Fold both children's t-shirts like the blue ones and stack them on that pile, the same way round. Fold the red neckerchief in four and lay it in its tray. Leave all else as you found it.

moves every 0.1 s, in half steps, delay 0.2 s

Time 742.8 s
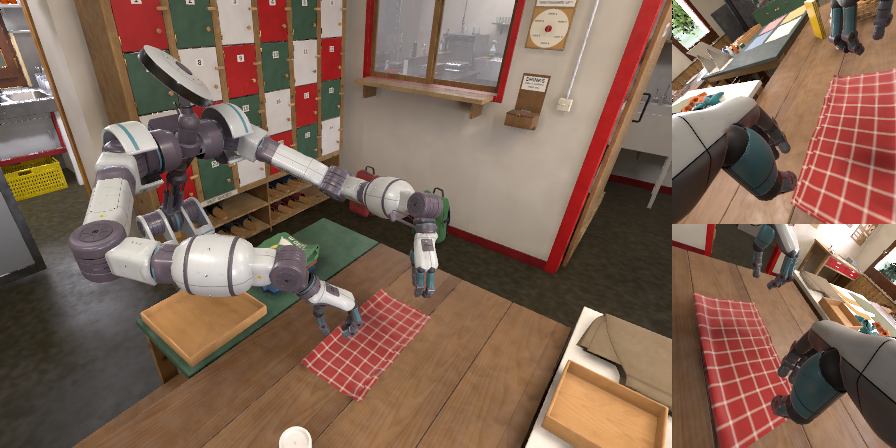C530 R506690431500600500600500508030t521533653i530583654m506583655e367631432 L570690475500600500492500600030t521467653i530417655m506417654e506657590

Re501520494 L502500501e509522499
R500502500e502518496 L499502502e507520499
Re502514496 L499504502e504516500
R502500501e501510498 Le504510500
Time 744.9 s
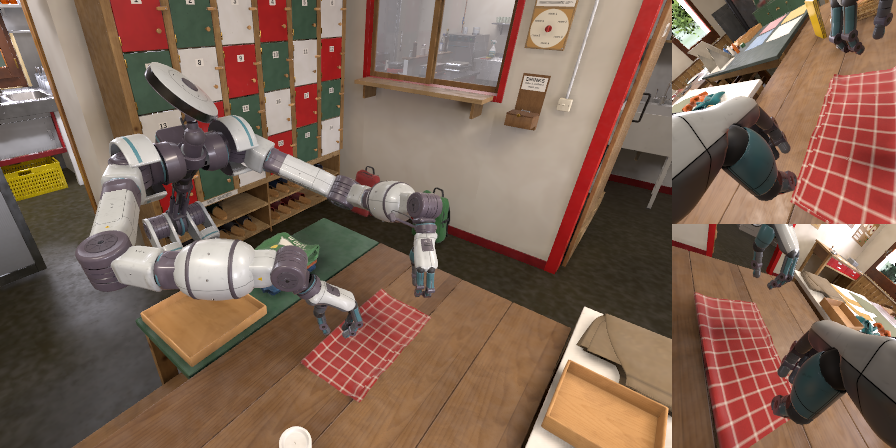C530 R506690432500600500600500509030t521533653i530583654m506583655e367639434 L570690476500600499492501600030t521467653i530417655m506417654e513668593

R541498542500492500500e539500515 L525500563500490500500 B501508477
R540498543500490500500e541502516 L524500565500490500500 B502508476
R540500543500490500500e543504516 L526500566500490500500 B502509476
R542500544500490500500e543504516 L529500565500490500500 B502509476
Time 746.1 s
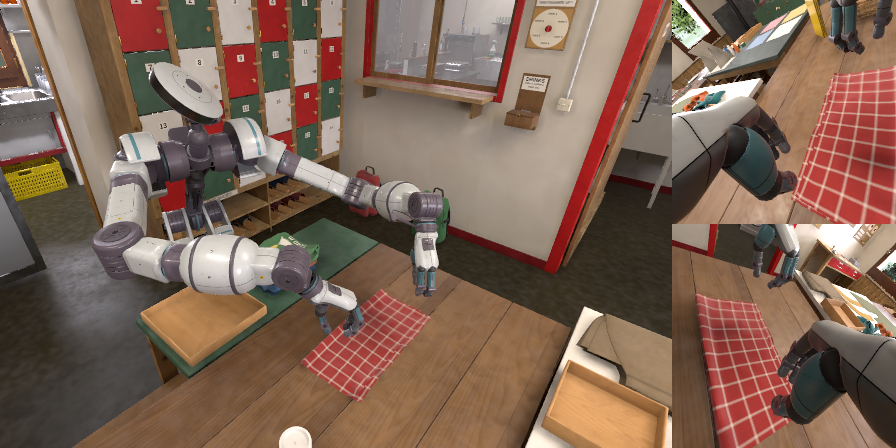C530 R507690433499600500600501509030t521533653i530583654m506583655e370639446 L571690477500600499492501600030t521467653i530417655m506417654e528672601

R530504531500494500500 L520502545500492500500 B501506483
R526502526500494500500 L518502540500494500500 B501506484
R522498525500494500500 L513500536500496500500 B501505486
R519498521500496500500 L513498532500496500500 B501504488
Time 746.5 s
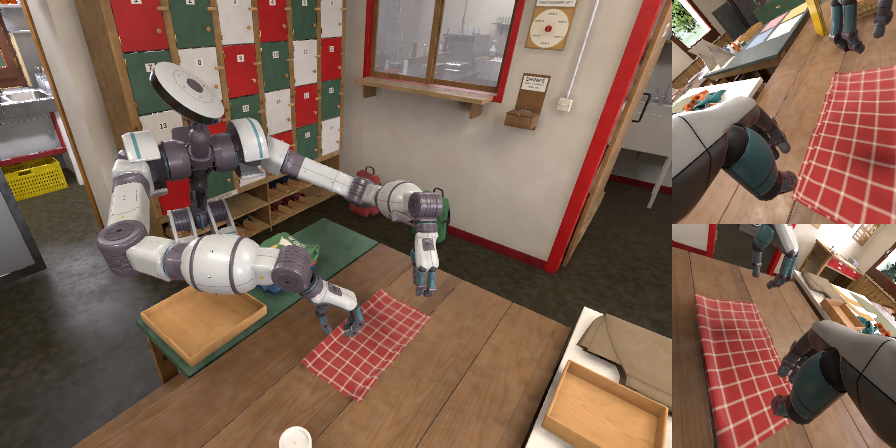C530 R507691432500600500600500509030t521533653i530583654m506583655e371640449 L571691477500600500491500600030t521467653i530417655m506417654e532672603

R517500516500496500500 L511500524499496502500 B501503491
R512500512 L507500518 B500503493
R509500508500498500500 L505502513502498501500 B500502495
R504500506
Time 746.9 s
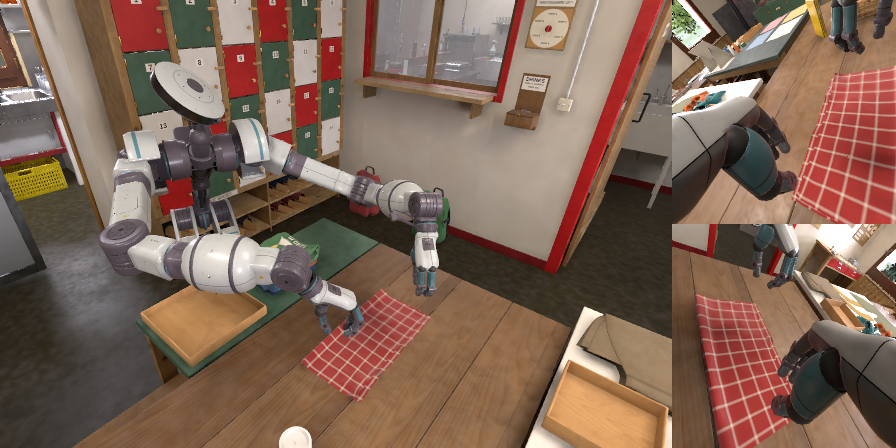C530 R507690432500600500600500509030t521533653i530583654m506583655e371641451 L571690477500600499492501600030t521467653i530417655m506417654e534671604

hold
hold
hold
hold
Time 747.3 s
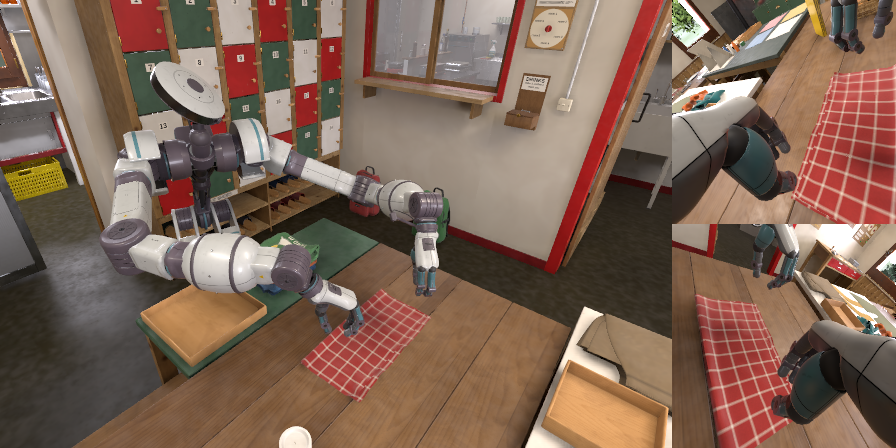C530 R507690433500600500600500509030t521533653i530583654m506583655e371641452 L571690477500600500492500600030t521467653i530417655m506417654e535671604

Rt500499500
R500500504500498500500t500496500i500504500m500504500 L499500497500504500500t500504500i500497500m500496500
R500500511500494500500t500492500i500507500m500507500 L496500494500508500500t500507500i500493500m500493500
R500502520501488498500t500490500i500510500m500510500 L491502485500514500500t500510500i500490500m500490500
R501506529501484498500t500489500i500511500m500511500 L487504479498520499500t500511500i500489500m500489500
R501510538501480498500t500491500i500509500m500509500 L484508471497528501500t500510500i500490500m500490500
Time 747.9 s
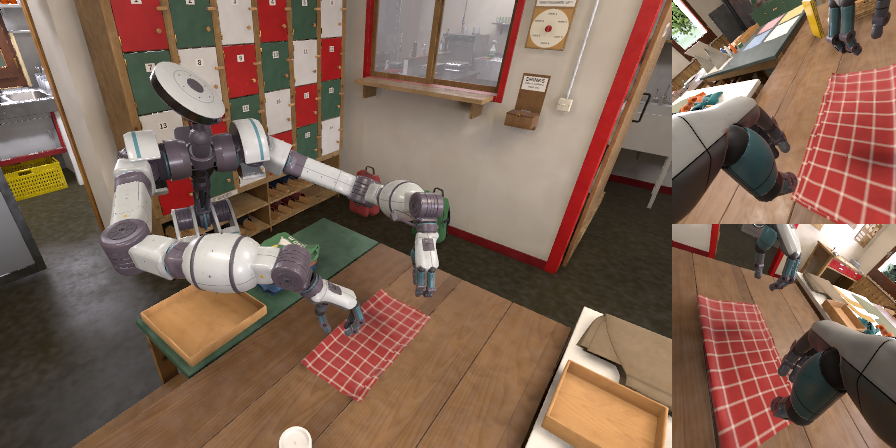C530 R507690434500600500599500511037t521529653i530587654m506587655e371641452 L570690477500600500494500600036t521470653i530414655m506413654e535671603

R503512543501476498500m500506500 L483510469497530501500i500494500m500494500
R508516543501474498500 L480512465497532501500
R510520543501474498500 L478516465500532500500
R511524544503476499500 L477520462500532500500
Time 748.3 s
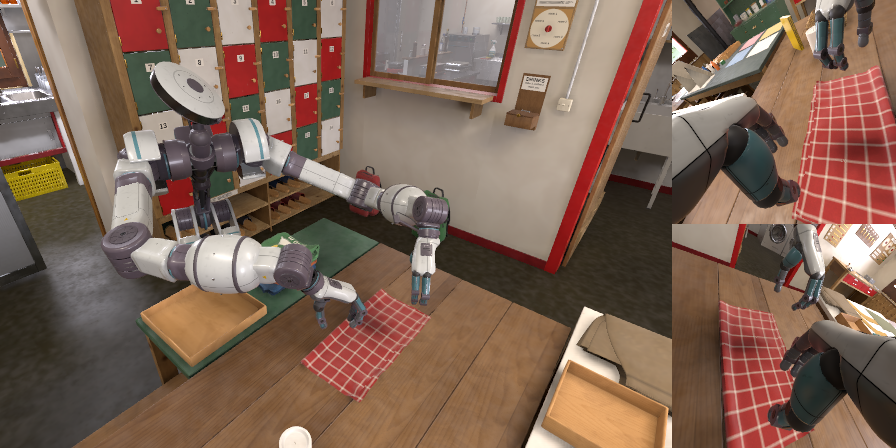C530 R507692441501600500597499525060t521518653i530598654m506598655e372644452 L567692471499600499513501599060t521482653i530402655m506401654e533672596

R514526543503476499500e525516513 L477520462497532501500
R515528541503476499500 L475524461497532501500
R517528542501476498500 L475526461498532499500
R518534540500476500500 L474530458500532500500
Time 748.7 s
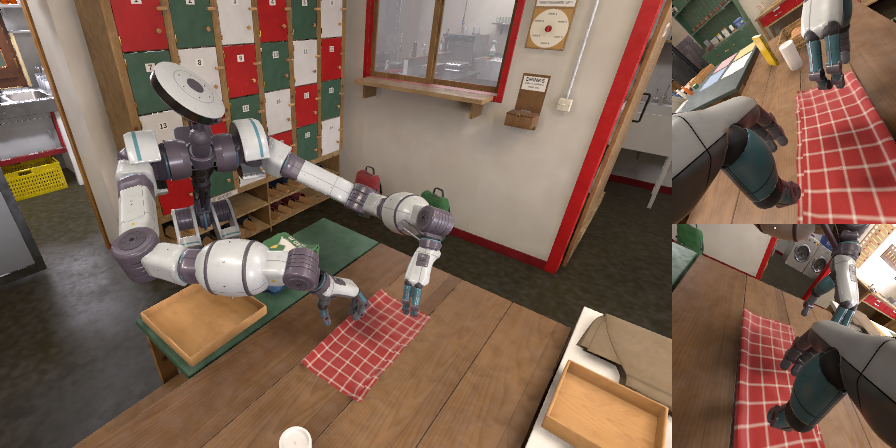C530 R510697450502600501591497542061t521517653i530599654m506599655e376649454 L563696463499600498536503593062t521483653i530401655m506401654e531673584

R520538539500478500500 L475532457500532500500
R524546541500480500500 L471544455500532500500
R526552540500480500500 L470556454500530500500
R525552537500482500500 L471560457500528500500
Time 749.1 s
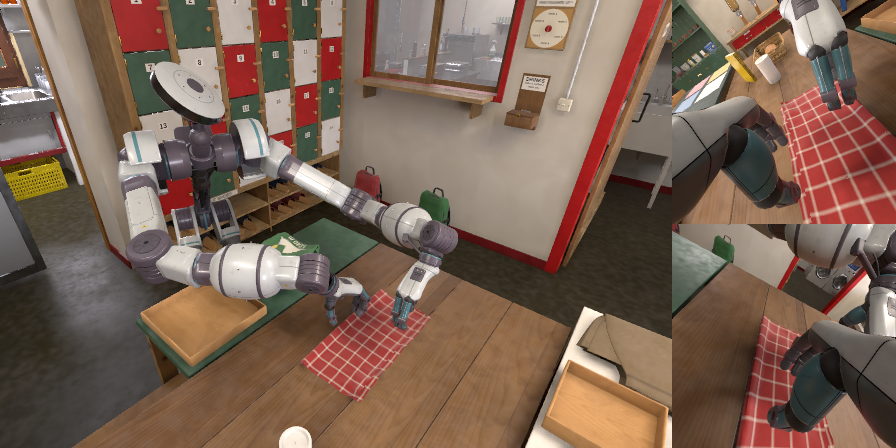C530 R514704459503600502582497557061t521517653i530599654m506599655e382654459 L557702455498600497557503582062t521483653i530401655m506401654e527672571

R523546532500484500500e538516527 L475554461500524500500
R517536522500488500500 L481540472500518500500
R510522513500492500500 L488524482499510497500
R504510506 L494510493501504498500
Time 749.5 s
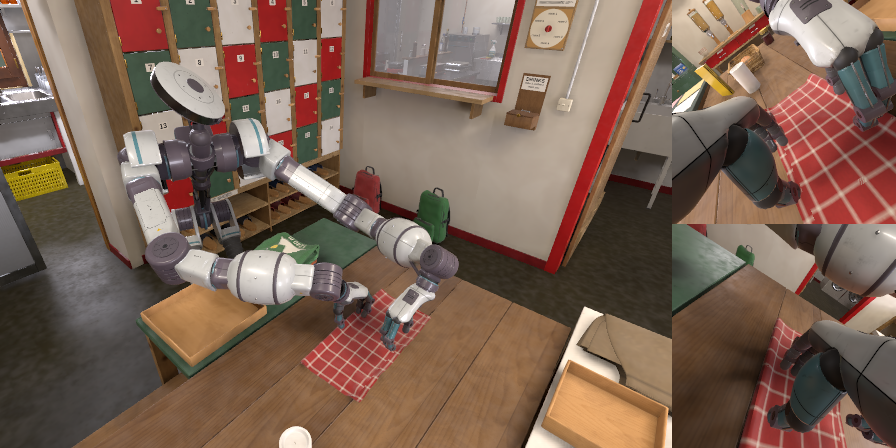C530 R519714467503600502573497568061t521517653i530599654m506599655e391659465 L551714446497600498573504569062t521483653i530401655m506401654e520672557

hold
hold
hold
R498502499 L503504499
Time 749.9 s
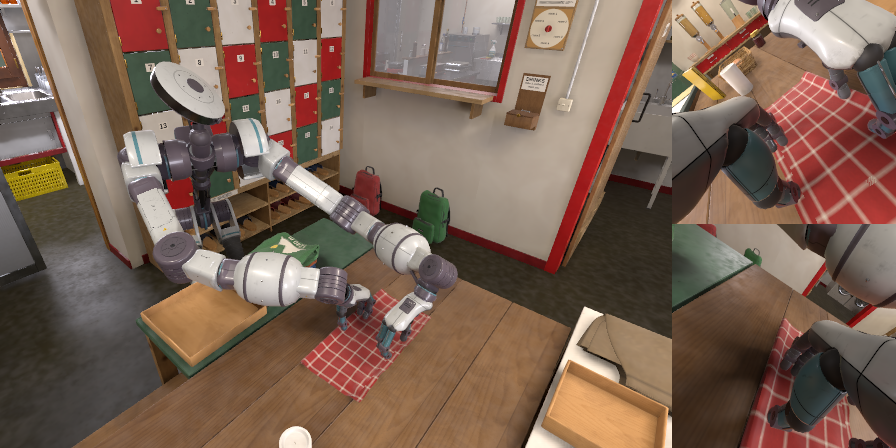C530 R520717469502600502571497570061t521517653i530599654m506599655e394660467 L550717443497600498576504565062t521483653i530401655m506401654e518671552

R498504499 L503506499502500501500
R496508498499500502500 L503510497504500502500
R497510497 L503512497504500502500
R497510497497500501500 L503510497504500502500
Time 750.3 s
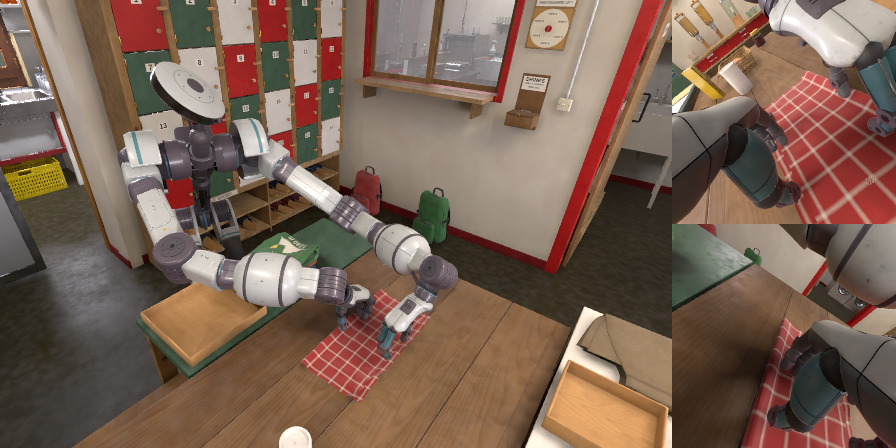C530 R520718468502600502571497570061t521517653i530599654m506599655e393660467 L550718443497600499576503565062t521483653i530401655m506401654e517670552

R498508499 L501508498
hold
hold
hold
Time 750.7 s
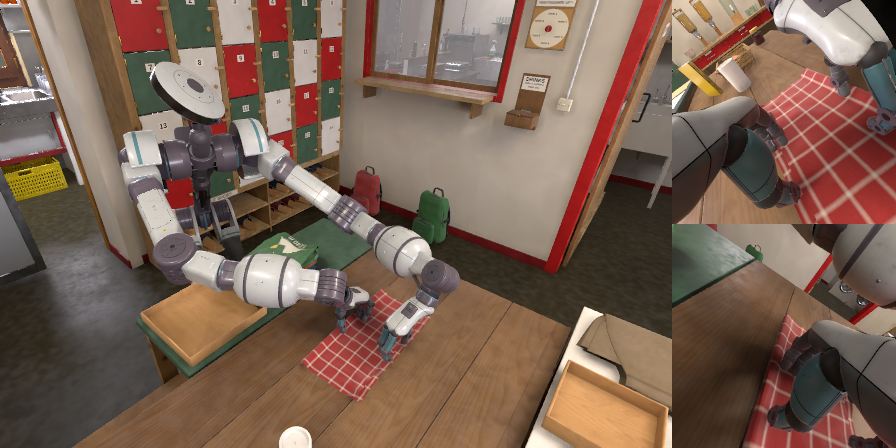C530 R519720468502600501571498570061t521517653i530599654m506599655e393661467 L550720443496600501576503565062t521483653i530401655m506401654e516669548

R500504500 L502504501
R500510500 L500510500
R500516500 L500516500
R500518500 L500518500
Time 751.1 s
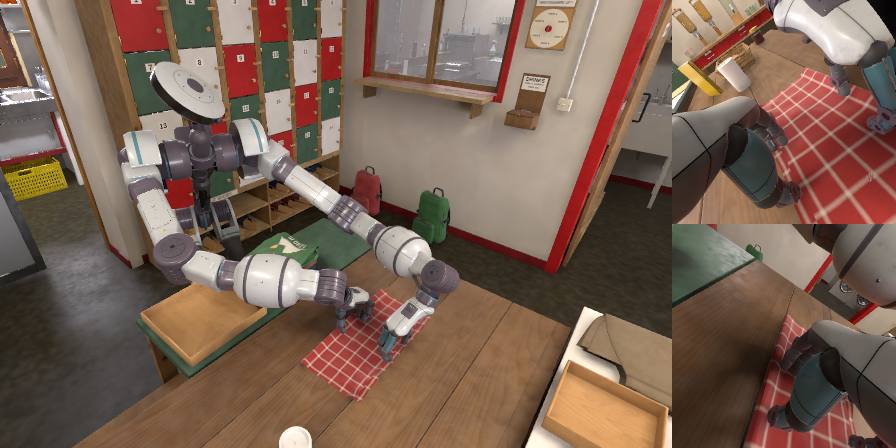C530 R519720468502600501571498570061t521517653i530599654m506599655e393661467 L551721443496600501576503565062t521483653i530401655m506401654e516669548

R500516500 L500516500
hold
R501512498 L502514501
Rt502500500 L503512499
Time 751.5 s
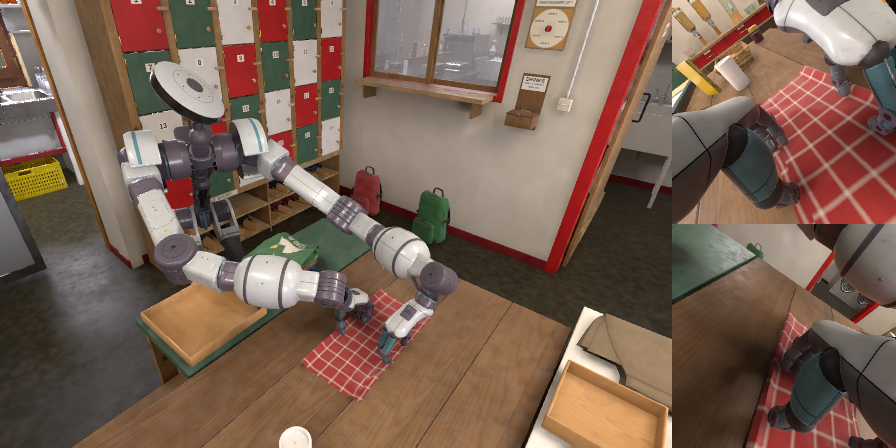C530 R519722468501600500571499570062t520517653i530599654m506599655e394662468 L550722443496600501576502565062t521483653i530401655m506401654e515669548

hold
R501510498 L502512501t501500501
Rt502499501
L502510501
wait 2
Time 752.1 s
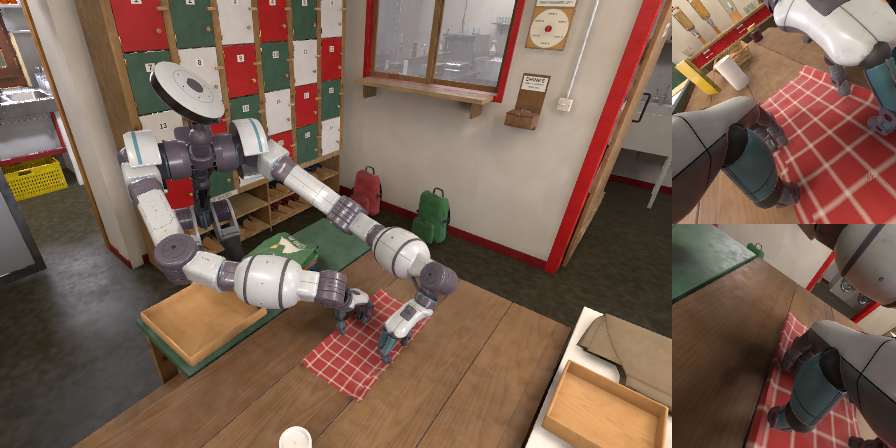C530 R519722468501600500571499570062t521517653i530599654m506599655e394662468 L550722443497600501576502565062t521483654i530401655m506401654e515669548

Rt501503500i500497500m500497500 Lt501497500i500503500m500503500
Rt501505500i500495500m500495500 Lt501495500i500505500m500505500
R501510498m500495500 Li500505500m500505500
Ri500495500m500495500 Li500505500m500505500
Rt500505500i500495500m500495500 Lt500495500i500505500m500505500
Rm500495500 Li500505500m500505500
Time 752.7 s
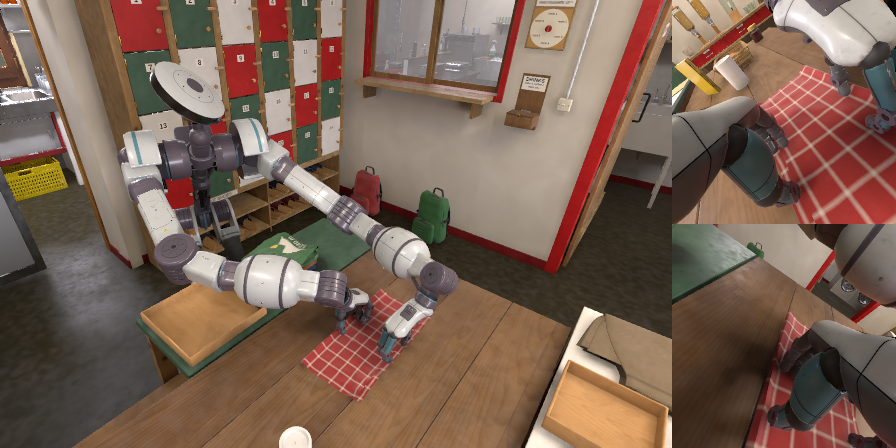C530 R519722468501600500571499570058t521518653i530595654m506596655e394662468 L550722443497600501576502565058t521482654i530404655m506404654e515669548

Rt500505500i500496500m500495500 Lt500495500i500505500m500505500
Rt500506500i500496500m500495500 Lt501494499i500505500m500505500
Ri500496500m500495500 Lt501494499i500505500m500505500
Rt501506500i500496500m500495500 Lt501494500i500505500m500505500
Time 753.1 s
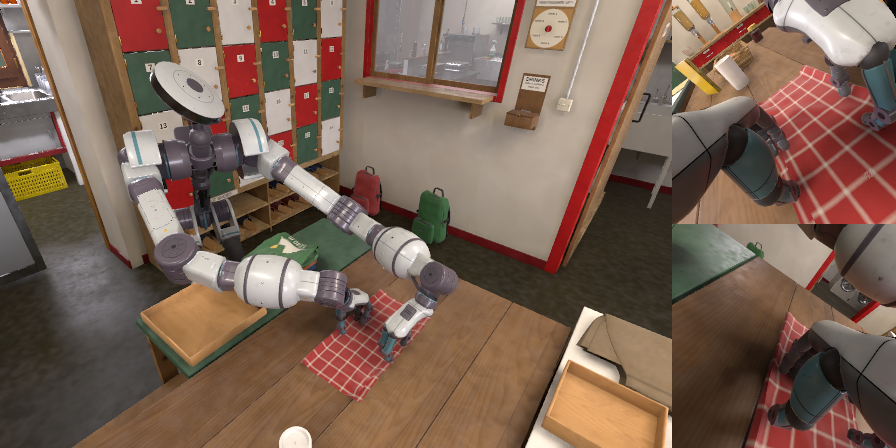C530 R519722468501600500571499570050t521519654i530590654m506589655e394662468 L550722443497600502576501565049t521481654i530411655m506411654e515669548

Rt501507500i500496500m500495500 Lt500495500i500505500m500505500
Ri500496500m500495500 Lt500495500i500505500m500505500
Rt500507499i500496500m500495500 Lt500494500i500505500m500505500
Rt500508499i500495500m500495500 Lt501494500i500505500m500505500
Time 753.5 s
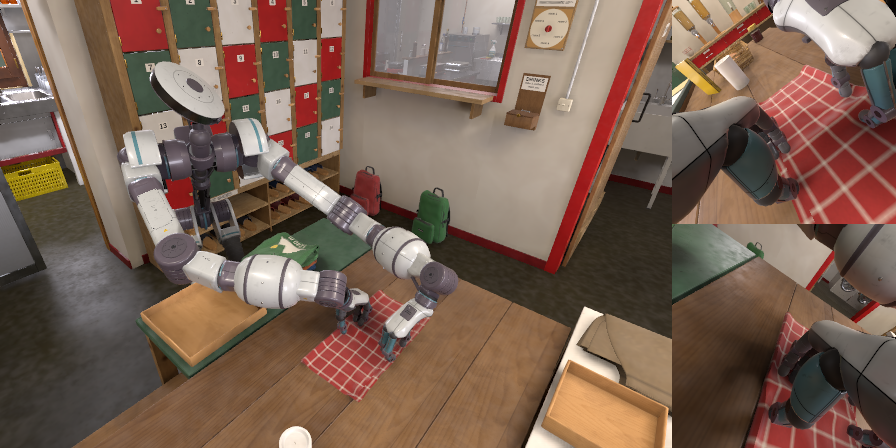C530 R519722468501600500571499570042t521522654i530585654m506584655e394662468 L550722443497600501576502565041t521477653i530416655m506417654e515669548

Ri500495500m500495500 Lt501493500i500505500m500505500
R500508500t501506500i500495500m500495500 Lt501493500i500505500m500505500
Rt501505500i500495500m500495500 Lt501493500i500506500m500505500
R503510499t501505500i500495500m500495500 Lt501492500i500506500m500505500
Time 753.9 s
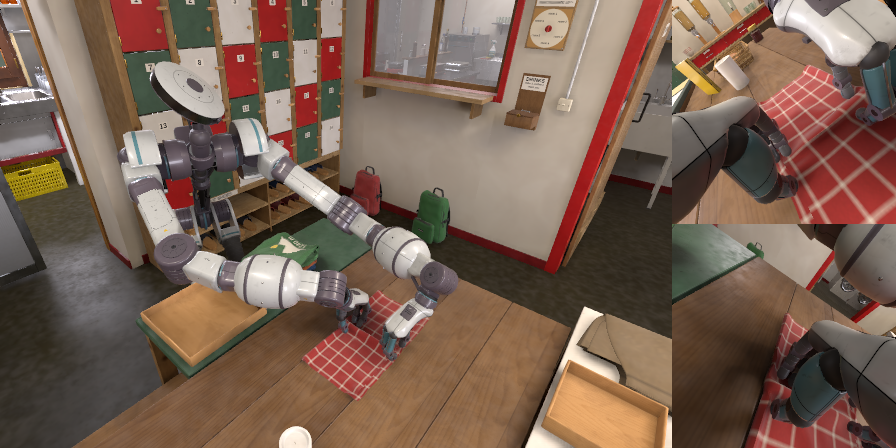C530 R519722468501600500571499570030t521528653i530579655m506577655e394662468 L551722443497600501576502565030t521473654i530423655m506423654e515669548

Rt501506500i500495500m500495500 Lt501492500i500506500m500505500
Rt500506500i500495500m500495500 Lt501492500i500506500m500505500
R500510500t500506500i500495500m500495500 Lt501491500i500507500m500505500
Rt500507500i500494500m500494500 Lt501491499i500507499m500505500
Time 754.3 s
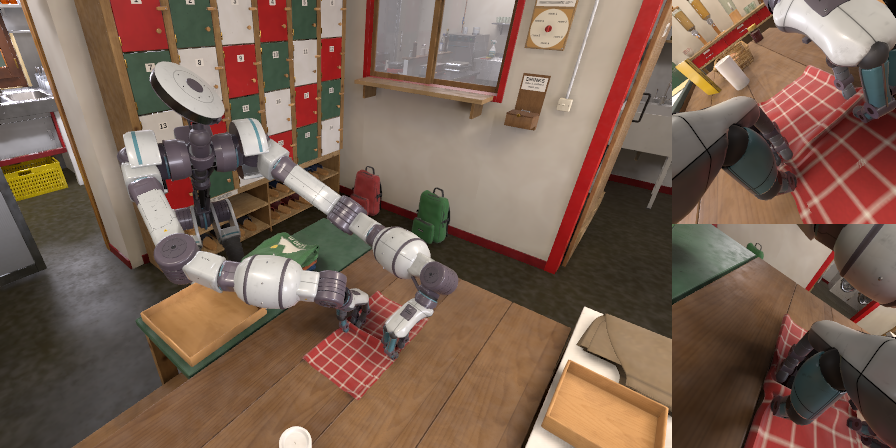C530 R519722468501600500571499570020t521532653i530574655m506571655e394662468 L551722443497600501576502565018t520468654i530430655m506430655e515669548

Rt500507500i500494500m500494500 Lt501496499i500507499m500505500
Rt501507500i500494500m500494500 L500510500m500505500
Rt501503499i500493499 Lt502494499m500500499
Rt501506499i500496499m500498499 L502510501t502490498i500504499m500500499
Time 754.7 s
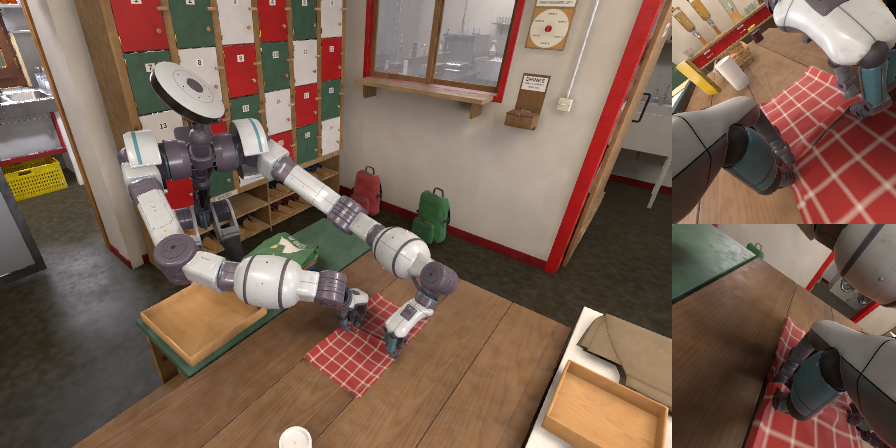C530 R519722468501600500571499570008t521538654i530567655m506564655e393662467 L551722443496600501576502565005t520461654i530437655m506436655e515669548

Rt501510498i500495498m500497498 Lt502487498i500505498m500500499
Rt501513497i500495498m500496498 L500510500
Lm500502499
R502508501 L501510498t501493498i500502499
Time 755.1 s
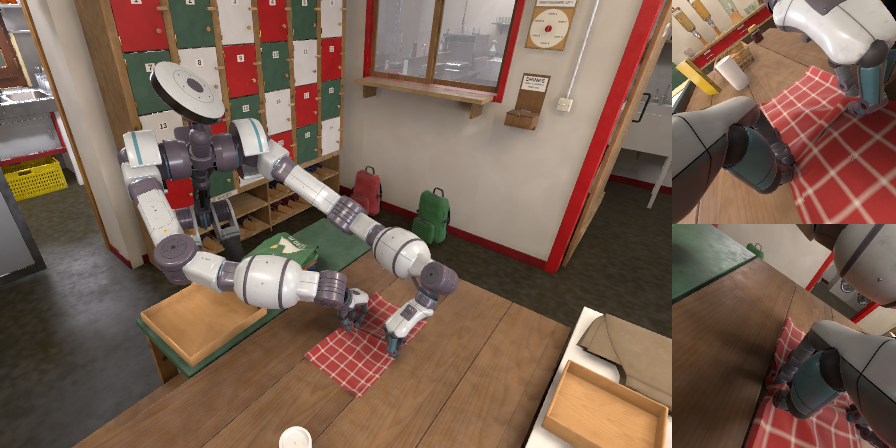C530 R519722468501600500571499570001t521540654i530562655m506561655e393662467 L551722443496600501576502565000t521456653i530440654m506437654e515669548

Lm500502500
hold
R501510498
hold
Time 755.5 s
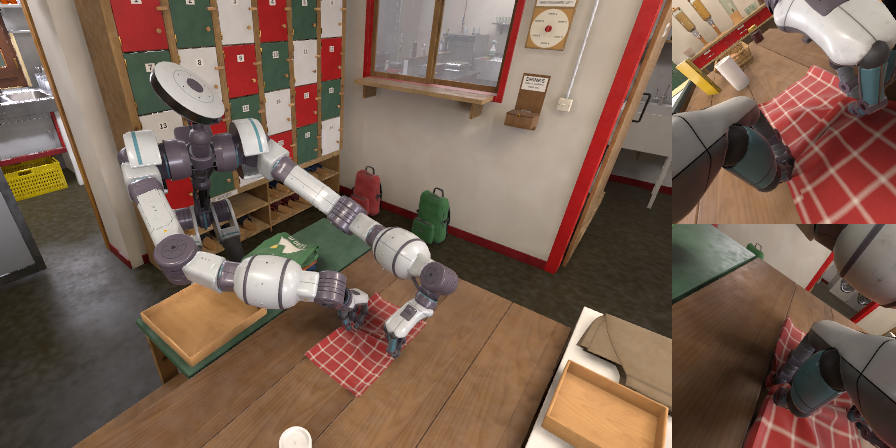C530 R519722468502600501571498570000t521542653i530562655m506560654e394662468 L550722443496600501576502565000t521455653i530443653m506439653e515669548

hold
Lt502492498
L502512501
hold
hold
L501510498
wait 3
L503512499
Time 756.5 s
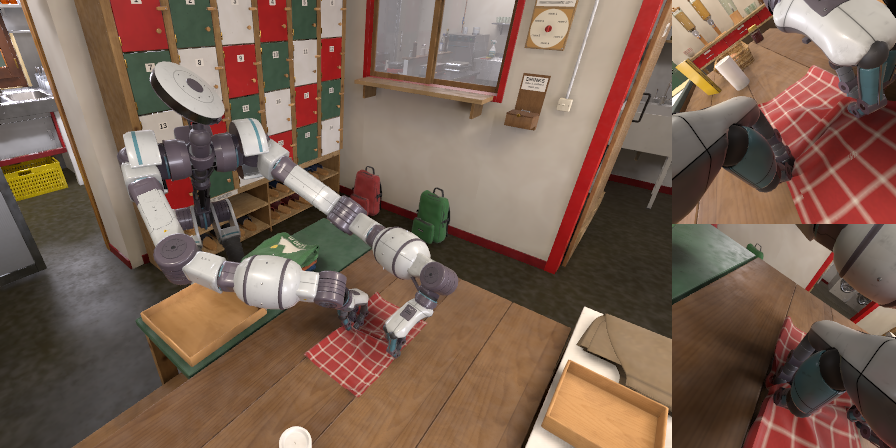C530 R519722468502600501571498570000t521543653i530562655m506560654e394662468 L550722443496600501576502565000t520455653i530443653m506440653e515670548

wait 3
R502512501 L503510499
hold
R501510498
hold
hold
L500512500
hold
L503512499
hold
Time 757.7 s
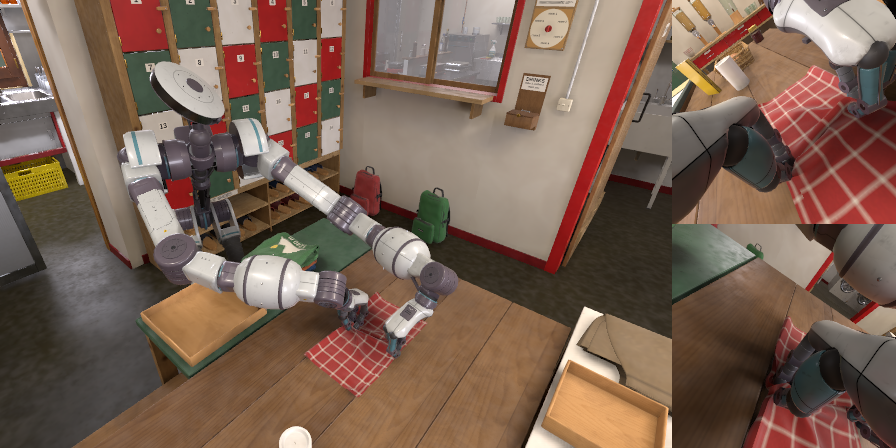C530 R519722468502600501571498570000t521543653i530562655m506560654e394662468 L550722443496600501576502565000t520455653i530443653m506440653e515670548

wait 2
Rt501514496i499492497m501496498 Lt502488497i499505498m500502499
Rt502517495i499489496m501495498 Lt503484495i499508497m500503498
hold
R502510501t502518495 Lt503484495
Rm500495497
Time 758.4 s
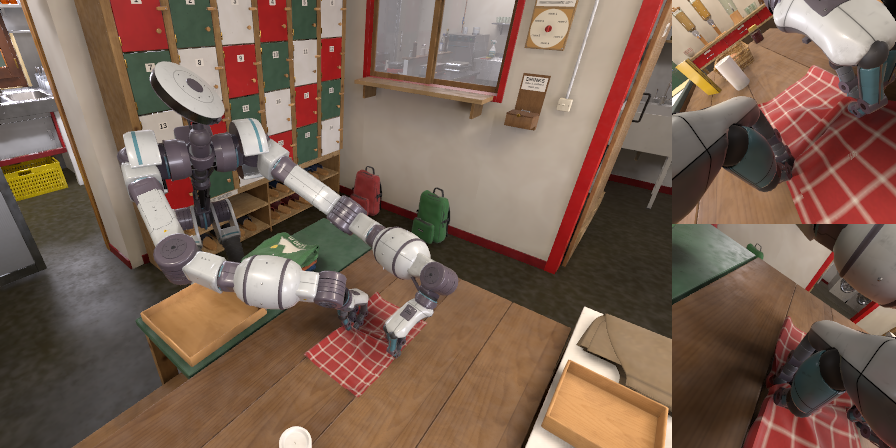C530 R519722468502600501571498570000t521543653i530562655m506560654e394662468 L550722443496600501576502565000t520454653i530443653m506441653e515669548

hold
Ri499489495
Rt502518494 Lm501502499
L500510500
R503508499t502518494 L500508500
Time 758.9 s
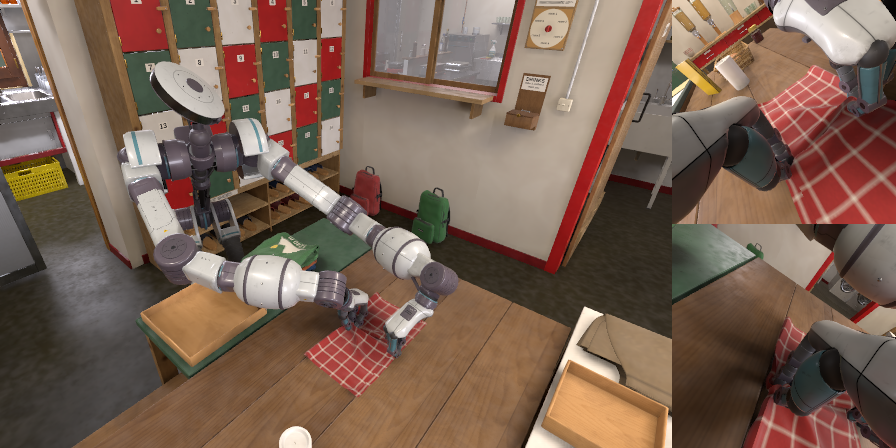C530 R519722468502600501571499570000t522543653i529562655m506559654e394662468 L551722443496600501576502565000t520453652i530442653m506441652e515669548

R502506501 L501504498
R502498501 L501498498
R500490500 L500490500
R500480500 L502480501
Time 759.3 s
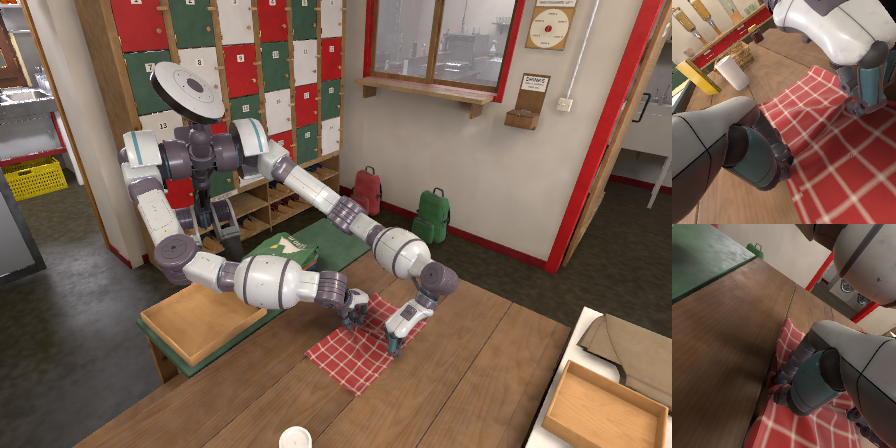C530 R519722468501600501571499570000t521544653i529562654m506559654e394662468 L550722443496600501576502565000t519452652i530442653m506441652e515670548

R499474502 L500474500
R499474502 L500472500
R500476500 L500474500
R501476498 L500474500
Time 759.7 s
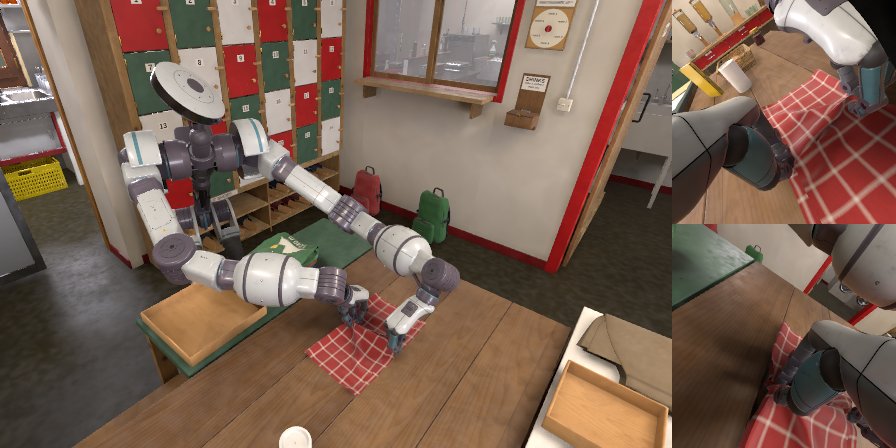C530 R519717468502600501571498570000t521544653i529562654m506559654e393661467 L550718443496600501576503565000t519452652i530441654m506441652e516669549

R500474500 L500474500
R500474500 L500472500
R500474500 L500472500
R499478502e498482495 L500476500
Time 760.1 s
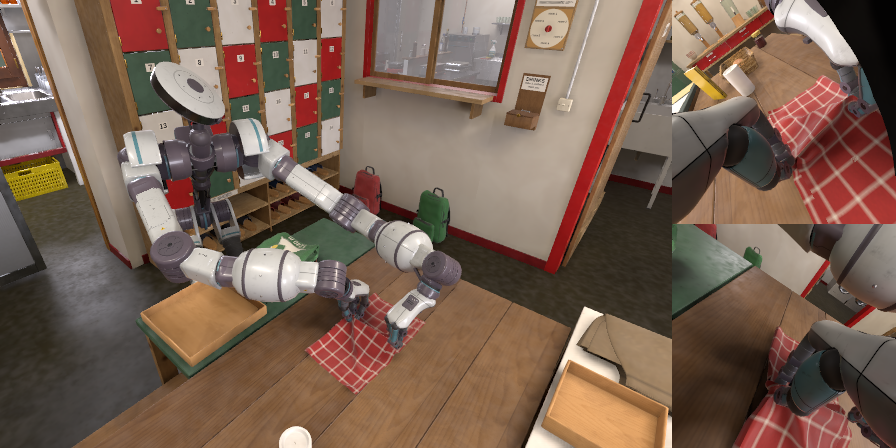C530 R519712468502600501571498570000t521544653i529562654m506559654e393659466 L551712443496600501576503565000t519452652i530441654m506441652e517667549

R499480502 L500482500
R500486500 L500486500
R500492500 L500492500t503488496i499504497m500499500
R500496500 L500496500t502496499i500499500m499497501
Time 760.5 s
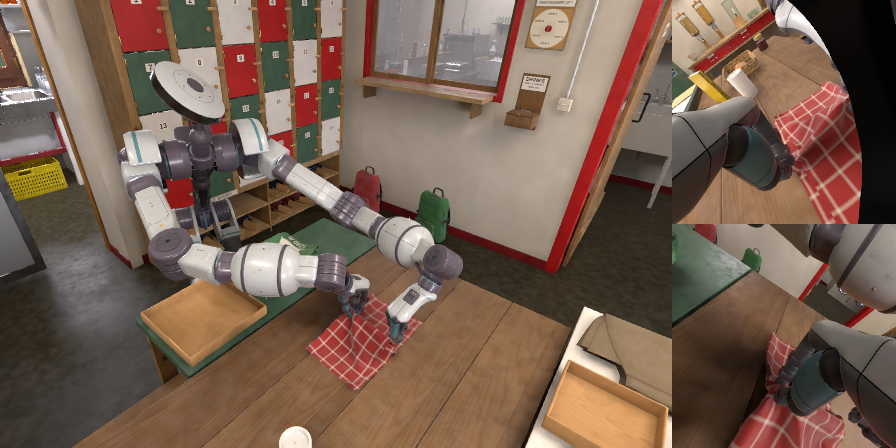C530 R519707468502600501571498570000t521544653i529562654m506559654e392656465 L551708443496600501576503565000t519452652i530441654m506441652e518665549

Lt502500500i501496500m499496501
L500500500
Lt501501500
hold
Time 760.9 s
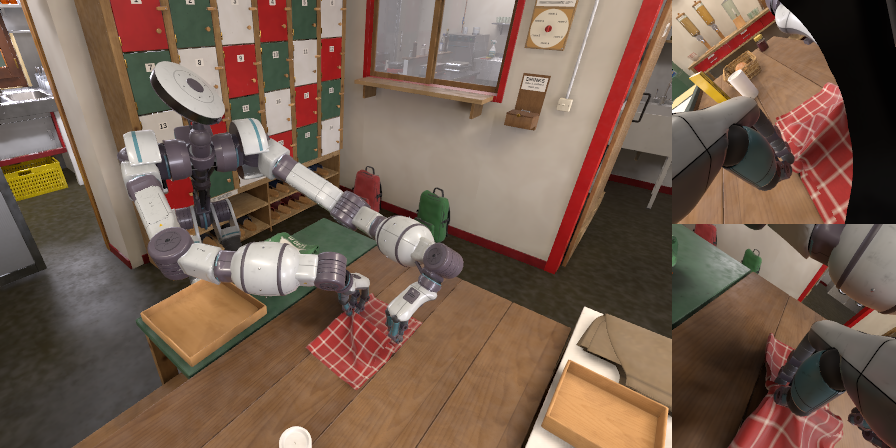C530 R519707468502600501571498570000t521544653i529562654m506559654e392655465 L551707443496600501576503565000t520452652i530437654m506438653e518665549

Lt501500500
hold
Lt501505500i500495501m500494501
Lt501517501i501480502m500480502
L497500501500498500500t501527501i499470501m500468501
L496500500t500524501i499478500m500475500
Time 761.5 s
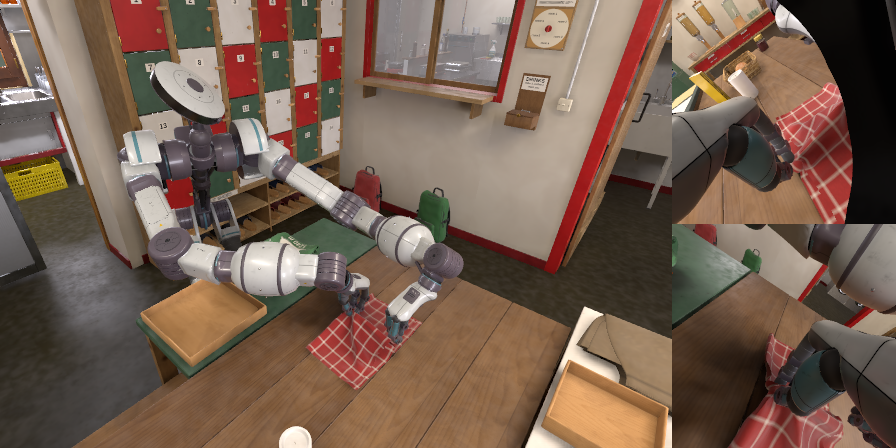C530 R519707468502600501571498570000t521544653i529562654m506559654e392655465 L551707443496600501576503565000t521455652i531434654m505434654e518665549

L495500502500496500500t500515500i499483499m500483499
L495500502498496499500
L493500501498496499500
L494500499498496499500
